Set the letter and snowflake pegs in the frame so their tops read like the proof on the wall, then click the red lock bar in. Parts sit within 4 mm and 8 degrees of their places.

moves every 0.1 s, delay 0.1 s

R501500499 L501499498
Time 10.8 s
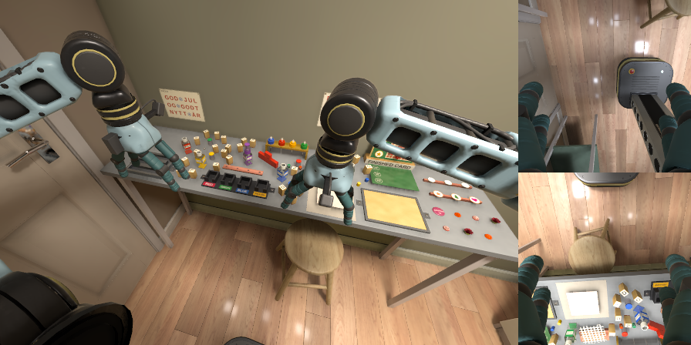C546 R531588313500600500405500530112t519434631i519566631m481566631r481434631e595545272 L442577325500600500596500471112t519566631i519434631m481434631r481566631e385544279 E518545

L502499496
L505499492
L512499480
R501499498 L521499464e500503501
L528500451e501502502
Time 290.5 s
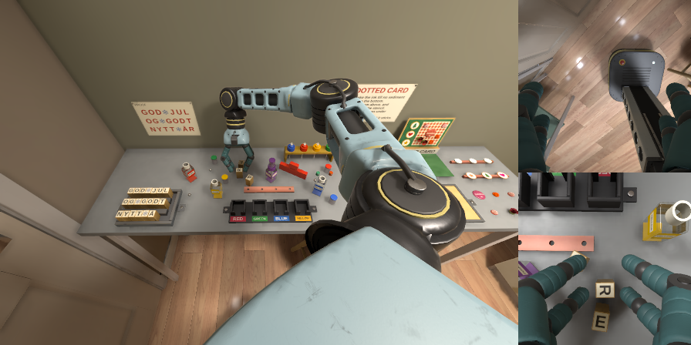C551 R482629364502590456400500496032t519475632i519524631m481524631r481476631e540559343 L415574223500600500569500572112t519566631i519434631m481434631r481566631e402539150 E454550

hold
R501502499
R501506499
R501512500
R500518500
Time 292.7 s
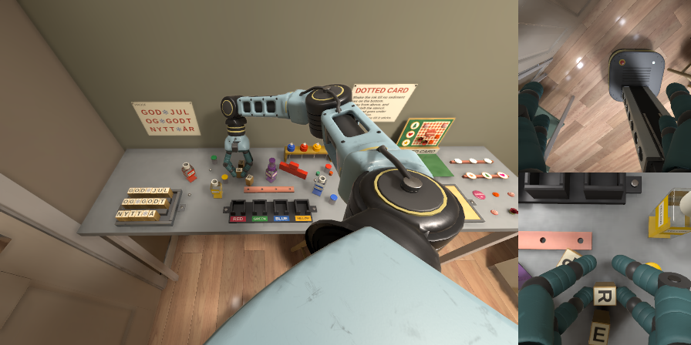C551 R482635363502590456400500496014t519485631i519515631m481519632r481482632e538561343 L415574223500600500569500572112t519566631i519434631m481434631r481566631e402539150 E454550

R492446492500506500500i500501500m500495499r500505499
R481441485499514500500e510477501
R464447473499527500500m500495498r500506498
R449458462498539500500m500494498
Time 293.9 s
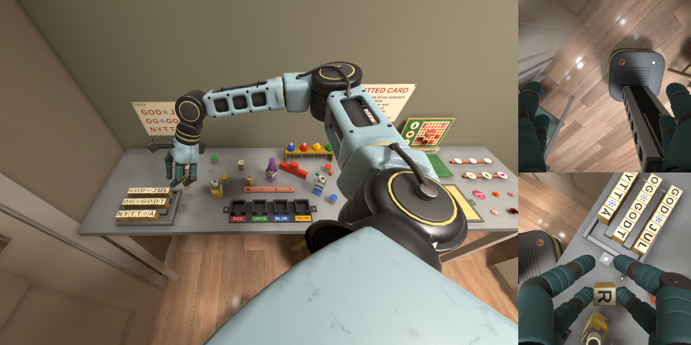C551 R439614335460589478451500587016t519484631i519516631m481518631r481482632e536551344 L415574223500600500569500572112t519566631i519434631m481434631r481566631e402539150 E454550

R455542464499536504500
R470530474499524504500m500491497r500509497
R485516486
hold
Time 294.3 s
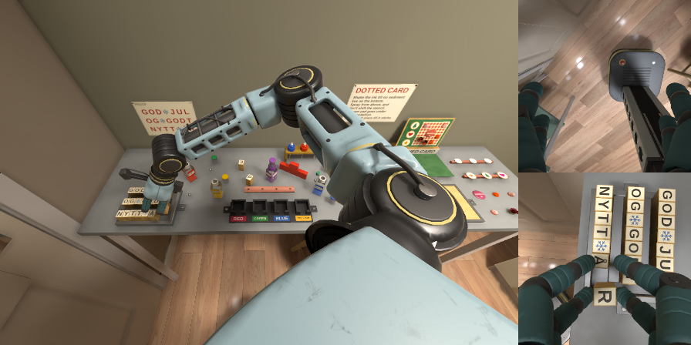C551 R423627323452588496493500600016t519484631i519516631m481518631r481482631e520553341 L415574223500600500569500572112t519566631i519434631m481434631r481566631e403539150 E454550

Rm500490497
Rr500510497
hold
Rm500489497
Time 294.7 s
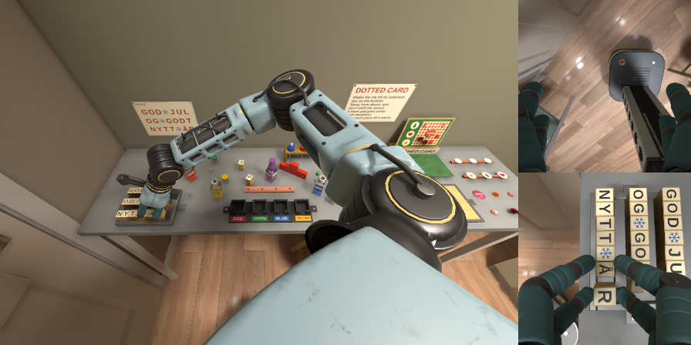C551 R421629322451587499498500600016t519484631i519516631m481518631r481482631e518554340 L415574223500600500569500572112t519566631i519434631m481434631r481566631e402539150 E454550

Rr500511497
R500500500
R500503500r500511496
R500506500r500512496
R500510499m500488496
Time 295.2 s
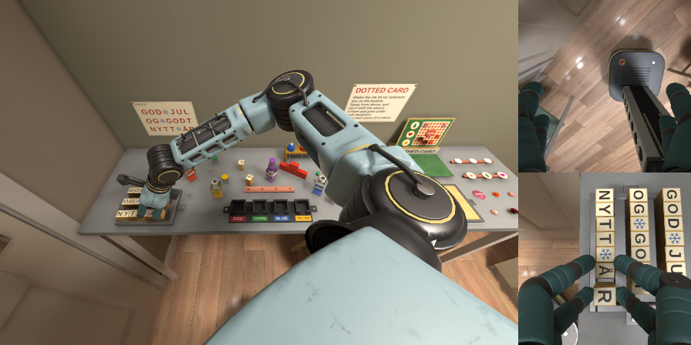C551 R421630322450587499498500600016t519484631i519516631m481518632r481482632e518554340 L415574223500600500569500572112t519566631i519434631m481434631r481566631e402539150 E454550

R500513499
R499513500
R497510500r500512496
R496506499m500487496
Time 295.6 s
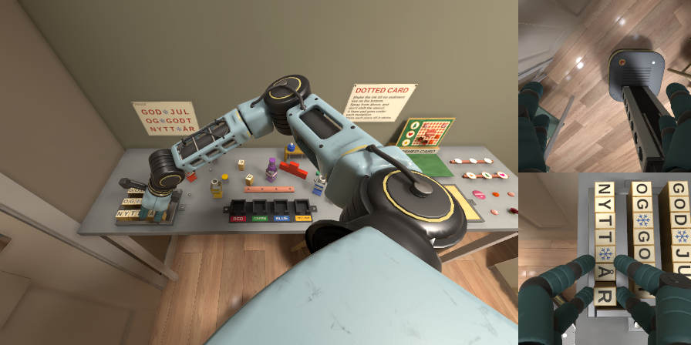C551 R420634322451587499498500600016t519484631i519516631m481518632r481483632e517556340 L415574223500600500569500572112t519566631i519434631m481434631r481566631e402539150 E454550

R496502499r500513495
hold
Rm500486495
Rr500513495
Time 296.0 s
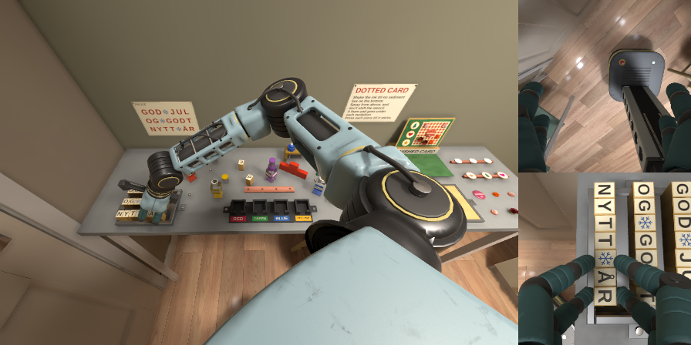C551 R419635322451587499498500600016t519484631i519516631m481518632r481483631e515557339 L415574223500600500569500572112t519566631i519434631m481434631r481566631e402539150 E454550

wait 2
Rt500492500i500508500m500494496r500505496
Rm500495496r500504496
Rm500496496r500503497
Rm500497497r500502498
Rm500498498r500501498
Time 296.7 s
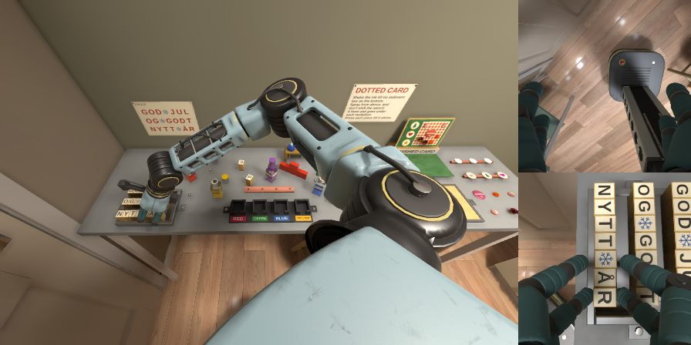C551 R419635322451587499498500600030t519477631i519523631m481518630r481482630e515557339 L415574223500600500569500572112t519566631i519434631m481434631r481566631e402539150 E454550

Rm500499499r500501499
Rm500501500r500500499
Rm500501501r500499501
R501499499m500502501r500498501
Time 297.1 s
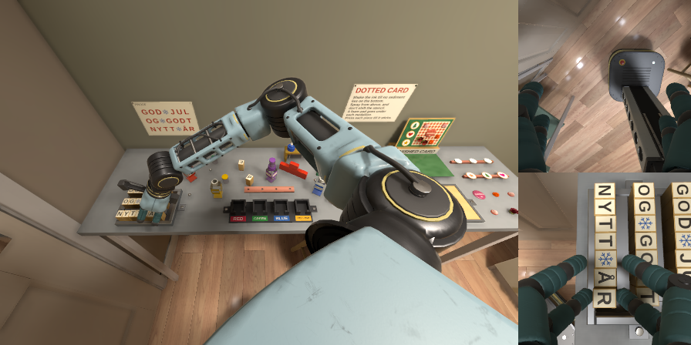C551 R419635322451587499498500600032t519476631i519524631m481519629r481481629e515557339 L415574223500600500569500572112t519566631i519434631m481434631r481566631e402539150 E454550

Rm500502502r500497502
R501498499m500504502r500497502
R501498499r500497501
R502496499
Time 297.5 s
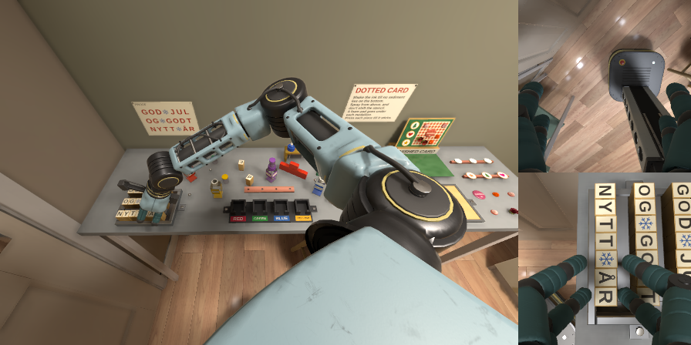C551 R419635321451587499498500600032t519476631i519524631m481521630r481478631e515557339 L415574223500600500569500572112t519566631i519434631m481434631r481566631e402539150 E454550

R503493500
R512482502500498499500
R528467506501494496500e525478509
R547453509501489494500e544470511
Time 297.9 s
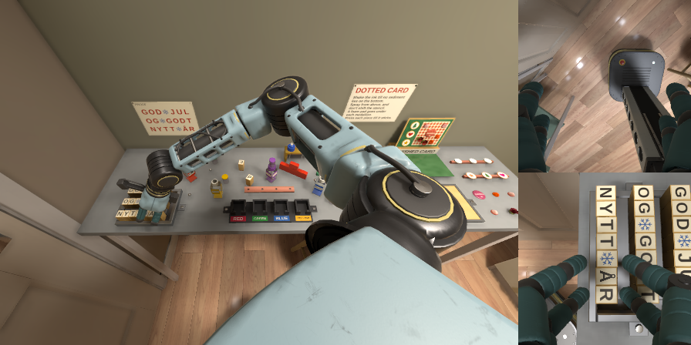C551 R420633321451587498497500600032t519476631i519524631m481523631r481476631e516556340 L415574223500600500569500572112t519566631i519434631m481434631r481566631e403539150 E454550

R565444512501484492500e561469511
R577447513501481491500e571476507
R583459513501479489500e574484502
R585474513502478489500e571493496
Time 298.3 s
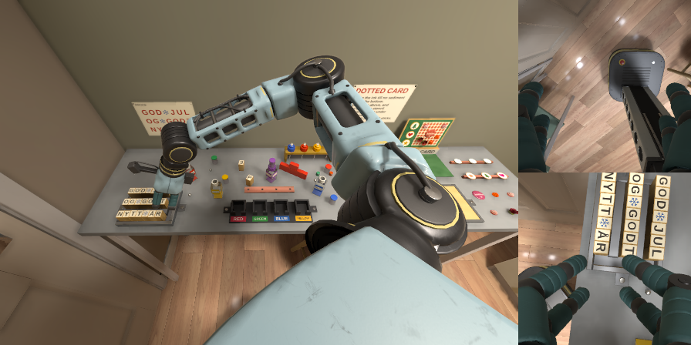C551 R437618325457590494484499599032t519476631i519524631m481523631r481476631e533548343 L415574223500600500569500572112t519566631i519434631m481434631r481566631e402539150 E454550

R585488513502478488500e566499491
R584496515503479489500
R583500518504479489500
R581501524505479489500
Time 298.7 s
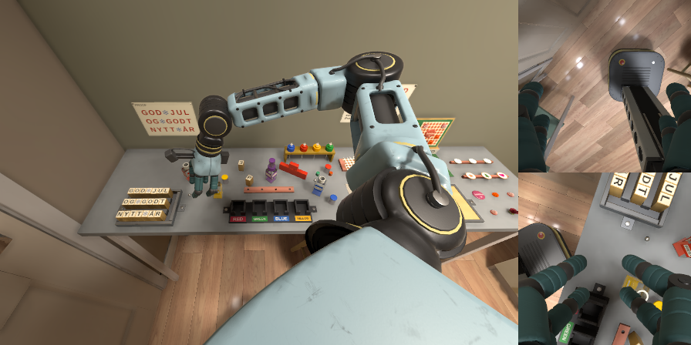C551 R463611330469594488461499592032t519476631i519524631m481523631r481476631e555546341 L415574223500600500569500572112t519566631i519434631m481434631r481566631e402539150 E454550

R579501532505479489500
R576501539506479490500
R574501544506479490500
R573502546507479490500
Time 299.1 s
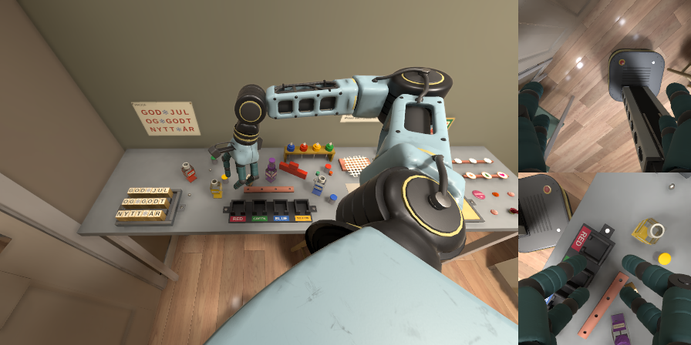C551 R488611339481598488442499581032t519476631i519524631m481523631r481476631e573550334 L414574223500600500569500572112t519566631i519434631m481434631r481566631e402539150 E454550

R573502547507479490500
R572502547508479491500
R572502547508479492500e523511476
R564501542508482493500
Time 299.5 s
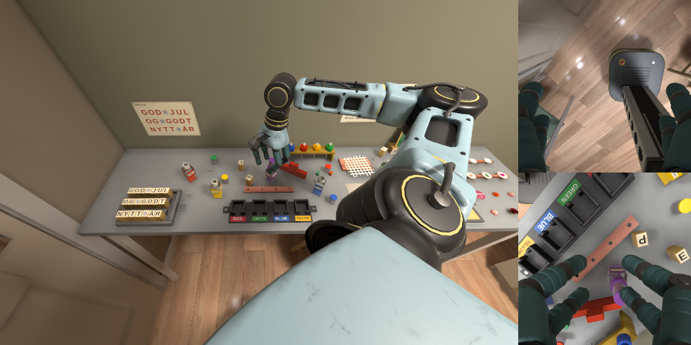C551 R510612354492599493425499566032t519476631i519524631m481523631r481476631e584553326 L414574223500600500569500572112t519566631i519434631m481434631r481566631e402539150 E454550

R551501532506486494500
R534504521504490496500
R519510511
R508522505
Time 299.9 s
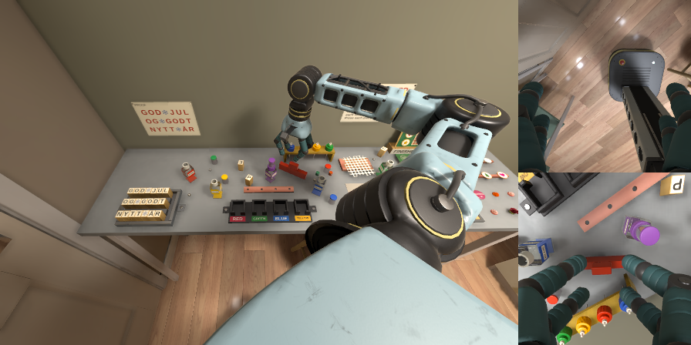C551 R527613366498600499414499552032t519476631i519524631m481523631r481476631e589556321 L414574223500600500569500572112t519566631i519434631m481434631r481566631e402539150 E454550

R503535501
R501540499501500499500
R501534499
R501522499
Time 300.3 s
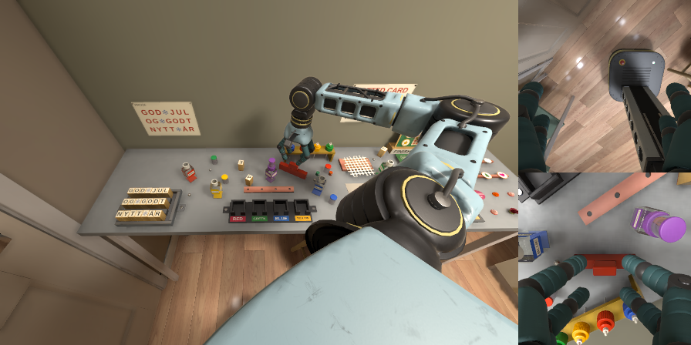C551 R529622368500600499413500550032t519476631i519524631m481523631r481476631e589556321 L414574223500600500569500572112t519566631i519434631m481434631r481566631e402539150 E454550

R501511499
hold
hold
hold
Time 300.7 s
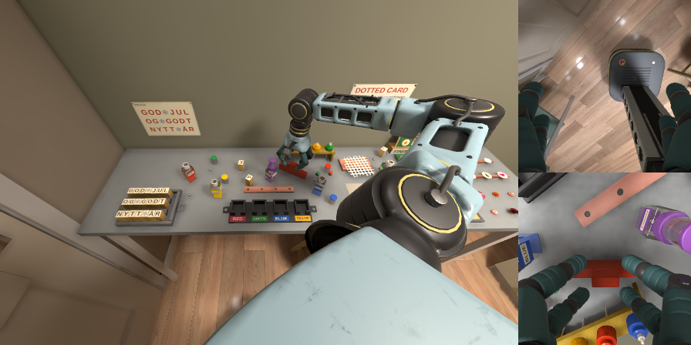C551 R530628367500600500413500550032t519476631i519524631m481523631r481476631e589556322 L414574223500600500569500572112t519566631i519434631m481434631r481566631e402539150 E454550

hold
hold
R500499499
R499499499
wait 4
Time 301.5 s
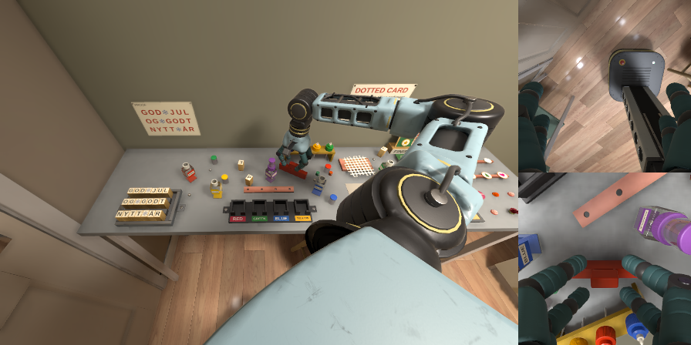C551 R529628368500600500413500550032t519476631i519524631m481523631r481476631e589556322 L414574223500600500569500572112t519566631i519434631m481434631r481566631e402539150 E454550

R500501499t500495500i500505500m500506500r500495500
R500503499
R500509499
R500514499m500502500
R501518499
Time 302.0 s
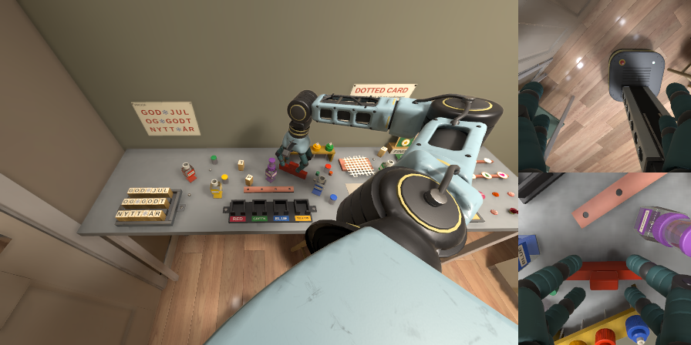C551 R529629368500600500413500550041t519471631i519529631m481529631r481472631e588556322 L414574223500600500569500572112t519566631i519434631m481434631r481566631e402539150 E454550

R501519499
R501516500
R500511499
R500506499
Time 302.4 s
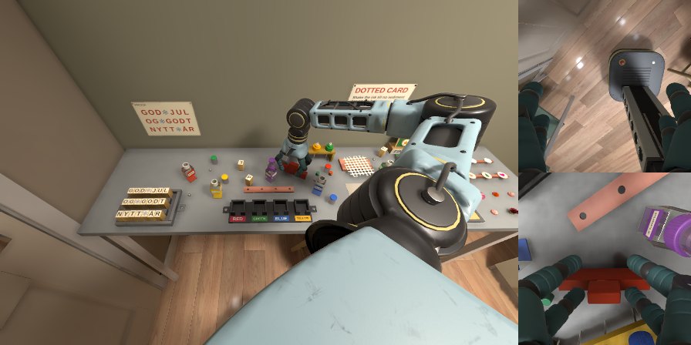C551 R529635368500600500413500550042t519471631i519529631m481529631r481471631e587556323 L414574223500600500569500572112t519566631i519434631m481434631r481566631e402539150 E454550

hold
hold
hold
Rt500506500i500495500m500495500r500505500
hold
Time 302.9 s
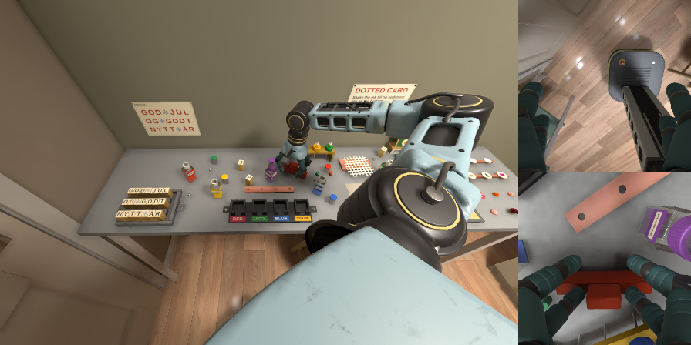C551 R529636368500600500413500550042t519471631i519529631m481529631r481471631e587556324 L414574223500600500569500572112t519566631i519434631m481434631r481566631e402539150 E454550

Rt500506500i500495500m500494500r500505500
Rt500505500i500495500m500494500r500505500
Ri500495500r500505500
Rt500504499i500495499m500494498r500506499
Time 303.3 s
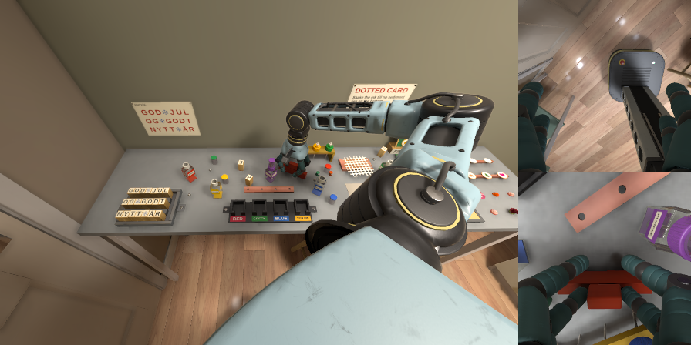C551 R529636368500600500413500550028t519479631i519523631m481524632r481476631e587556324 L414574223500600500569500572112t519566631i519434631m481434631r481566631e402539150 E454550

Rt500507497i500489496m500486495r500513496
Rt500500499i500499500m500496499r500504500
R501498499t500498501m500496500r500505500
R501494499
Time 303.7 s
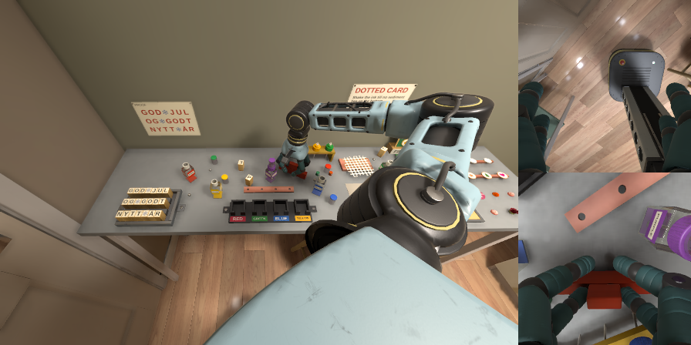C551 R529636368500600500413500550018t519483630i519516630m481523631r481476632e587556324 L414574223500600500569500572112t519566631i519434631m481434631r481566631e402539150 E454550

R501488499m500494499r500506499
R500473499r500507498
R499457499m500493498r500508498
R499444498500499500500m500492498e507504491
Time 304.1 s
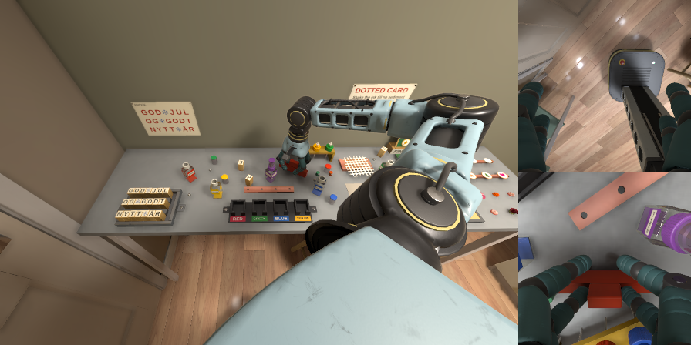C551 R529631368500600500413500550023t519480631i519519631m481524632r481477632e587555323 L414574223500600500569500572112t519566631i519434631m481434631r481566631e402539150 E454550

R496437497500497500500m500491498r500509498
R483434491500489500500
R468434485500479500500m500490497r500510497
R450434477500467500500
